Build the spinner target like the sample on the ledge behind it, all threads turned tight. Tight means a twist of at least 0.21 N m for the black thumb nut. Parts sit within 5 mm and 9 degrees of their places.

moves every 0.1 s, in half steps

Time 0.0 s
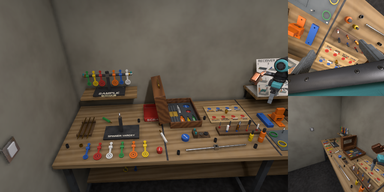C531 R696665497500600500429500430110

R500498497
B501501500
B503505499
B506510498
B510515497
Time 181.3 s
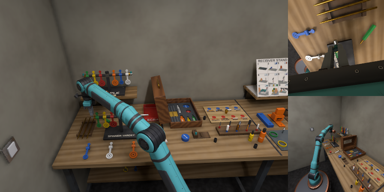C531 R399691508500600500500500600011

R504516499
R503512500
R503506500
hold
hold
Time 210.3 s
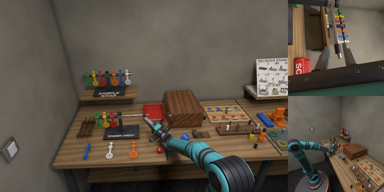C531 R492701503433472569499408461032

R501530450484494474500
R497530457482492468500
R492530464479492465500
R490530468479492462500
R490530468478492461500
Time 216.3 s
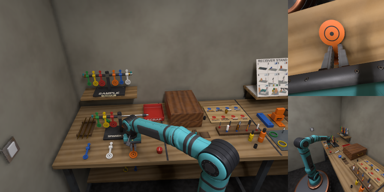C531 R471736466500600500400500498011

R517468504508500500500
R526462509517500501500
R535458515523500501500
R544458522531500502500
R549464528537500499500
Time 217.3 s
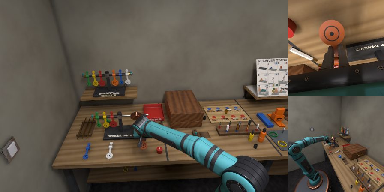C531 R488723476499591543400500498011

R556470538547500501500
R556470536547500501500
R557470537547500501500
R553468538547500501500
R550468541547500501500
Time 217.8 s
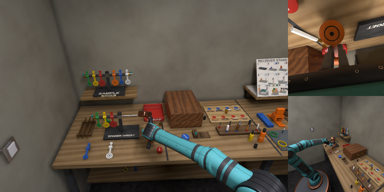C531 R502716486499567574400500498011

R540468545547500501500
R531470550547500501500
R520470558547500501500
R508474563545500500500
R499474565544500501500
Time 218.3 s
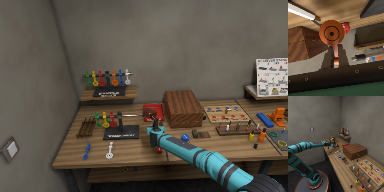C531 R508710498499537593400500498011

R492476566541500501500
R490478558537500502500
R490480549531500502500
R493484534523498501500
R495488521514498501500
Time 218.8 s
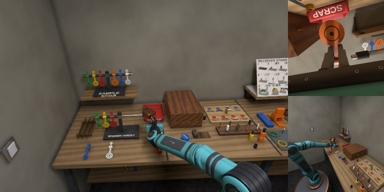C531 R506706511498512599400500498011

R498492510508500500500
R500496503504500502500
hold
hold
hold
R497496497
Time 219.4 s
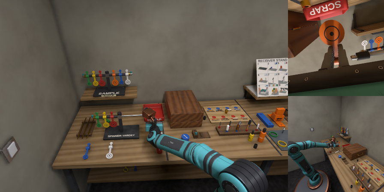C531 R506705512498508600400499498011

R493496498501500499500
R485496498500502497500
R476498497
R468498497500500497500
R462496497
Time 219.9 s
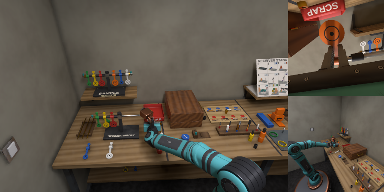C531 R502705512499509600400501499011

R453496496
R441498497
R432498496
R428496498
R427496496
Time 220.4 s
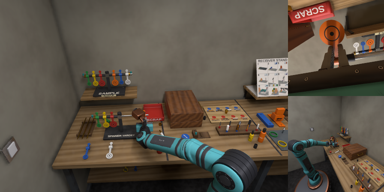C531 R489705512498508600400502498011

R427498496
R425496495
R427496496
R427496496
R429496496
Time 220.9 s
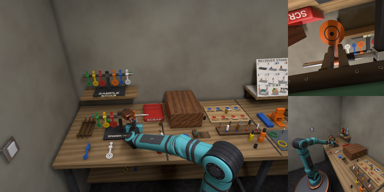C531 R472705511498509600400502498011

R438496497
R451496496
R468496497
R482496498
hold
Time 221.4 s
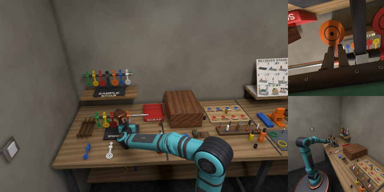C531 R461705511498509600400502498011

R499498499
hold
hold
R500498500500500500515
hold
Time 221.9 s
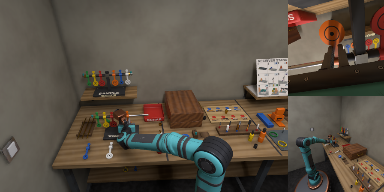C531 R461705511498508600400501498011

hold
hold
R503498495
R504496486
R504496475
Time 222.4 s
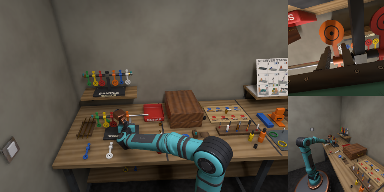C531 R461705511498508600400501498026

R506494462
R517494456500502500507
R530494452499504501500
R549494456497506503500
R569498463496510504500
